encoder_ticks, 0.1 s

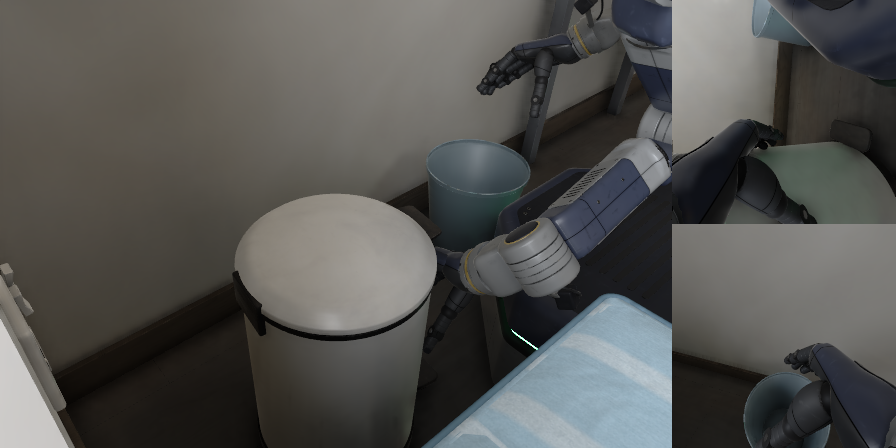R joints -37 -20 10 125 7 -57 41, 354 -26 367, 4 54 -84, 100 -5 1, 96, tips 15 -12 123, 21 106 124, 4 106 125, -13 107 122, -28 104 102. L joints 74 -30 15 106 54 -79 -148, 184 363 218, 27 47 -84, -80 59 7, 96, tips 20 14 122, 21 -106 124, 4 -106 125, -12 -107 122, -27 -105 102. Torso joints 87. Camera -180 819 831, 60 -50 -62, -64 -77 0
1629,1826,2164,3470,2130,1394,2520,96,15,-12,123,21,106,124,4,106,125,-13,107,122,-28,104,102,2895,1702,2223,3253,2657,1150,359,96,20,14,122,21,-106,124,4,-106,125,-12,-107,122,-27,-105,102,87

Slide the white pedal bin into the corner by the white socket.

1629,1827,2164,3470,2129,1394,2520,96,15,-12,123,21,106,124,4,106,125,-13,107,122,-28,104,102,2878,1793,2195,3213,2622,1147,420,96,13,12,123,21,-106,124,4,-106,125,-13,-107,122,-29,-104,103,86
